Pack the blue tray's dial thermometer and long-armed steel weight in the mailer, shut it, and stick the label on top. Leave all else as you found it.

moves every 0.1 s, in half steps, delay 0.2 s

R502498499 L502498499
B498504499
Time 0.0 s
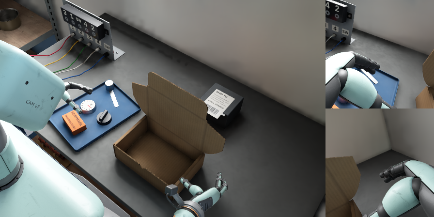C549 R528694353489548587599502512081t513490603i518589604m503590605e487694245 L441697423584550482485488402081t513510603i518411604m503411605e351684354

B491514498
B483527496
B477538494
B473545493
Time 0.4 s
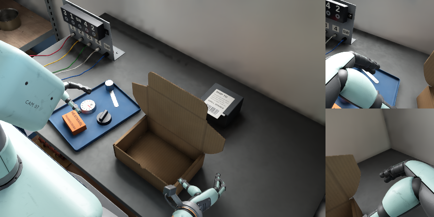C549 R523695353489547587599503511081t513490603i518589604m503590605e479694246 L437697424584551481485488402081t513510603i518411604m503411605e344684356

B471546493
B473543493
L508496498 B478535494
R512502497 B485524496
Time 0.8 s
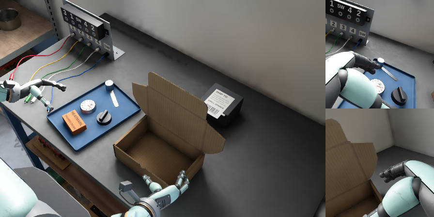C549 R498694355491548587600501509081t513490603i518589604m503590605e455694248 L413697427584550479483488402081t513510603i518411604m503411605e323684361

B494511498
hold
hold
hold
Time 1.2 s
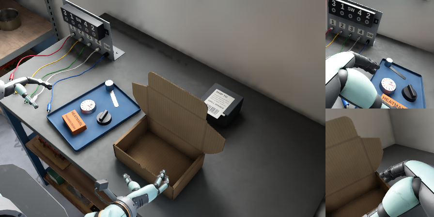C549 R492694355492548588600502508081t513490603i518589604m503590605e448694248 L408697428584550479482488402081t513510603i518411604m503411605e316684363

hold
hold
L528512518505496508500t500495501i500505501m500505500
R502498499 L563526536510492520500
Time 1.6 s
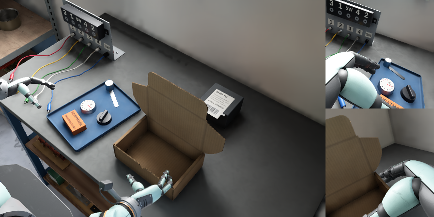C549 R492694355492548588600502508081t513490603i518589604m503590605e447694249 L408697428584550479482488402081t513510603i518411604m503411605e316683363

L578530546511490526500t500496501i500505501m500505500
L577532544511490526500t500496501m500501500
L566540539512490523500t500491501i500505501m500502500
L556548533512490523500t500498500i500501500m500501500
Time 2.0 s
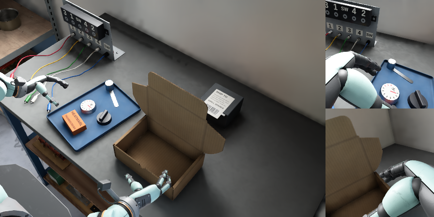C549 R493694355492548588600502508081t513490603i518589604m503590605e447694249 L423704438575565488490494401077t513505605i518417605m503416605e334693371

L547560527513490525500t500495501i500503501m500503500
L539564521512492523500t500504499i500498499m500501500
L522542510508496514500
L507514500503498505500
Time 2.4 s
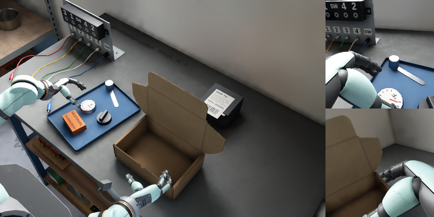C549 R492694355492548588600502508081t513490603i518589604m503590605e447694249 L433718444564577499497501400070t513501605i518419606m503418605e350697373

hold
L497496499
hold
hold
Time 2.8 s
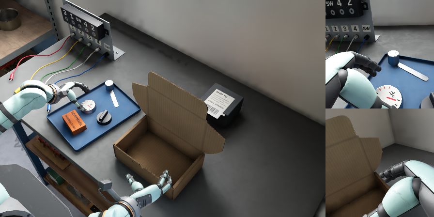C549 R492694355492548588600502508081t513490603i518589604m503590605e447694249 L434720445562579500497503400074t513504604i518417605m503417605e352698372

L500496500
hold
hold
L499496498
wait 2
L504522500
L510544501
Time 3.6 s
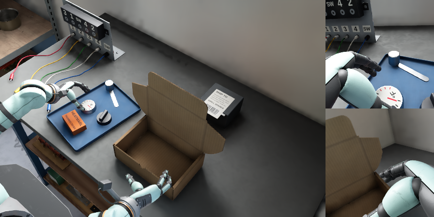C549 R492694355492548588600502508081t513490603i518589604m503590605e447694249 L434719445562579500497503400074t513504604i518417605m503417605e352698372

L507544500
L503530498
L499514498
L499502498
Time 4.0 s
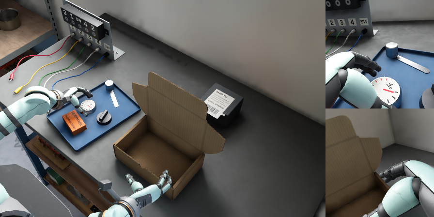C549 R493694355492548588600502508081t513490603i518589604m503590605e447694249 L436728445562579500497503400074t513504604i518417605m503417605e353698371

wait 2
Lt500496500i500504500m499503500
Lt500491500i500510500m499509500
Lt500487500i500513500m499512500
Lt500488500i500513500m500512500
